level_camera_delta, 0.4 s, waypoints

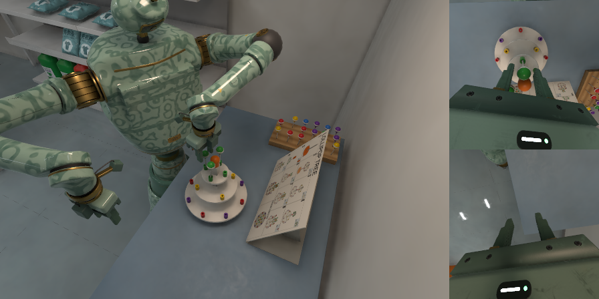R -307 610 306, 1 100 1, 93 0 -36, 45. L -61 631 545, -2 100 8, 63 -4 77, 41. Base. Camera 892, 1 74 67, 100 -1 0

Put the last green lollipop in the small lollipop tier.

R501500501500500500500 L510454505499500501500 B500500500
